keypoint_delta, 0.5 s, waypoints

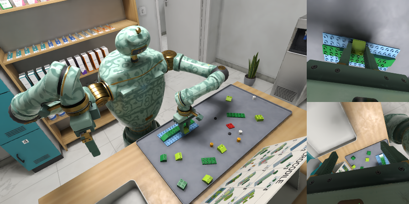R -238 390 341, -1 100 0, -36 0 93, 110. L 80 697 618, 0 100 0, -83 0 -55, 30. Base. Camera 1542, -8 62 78, 99 13 0

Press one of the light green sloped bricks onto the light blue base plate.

L496507505525501517474501483
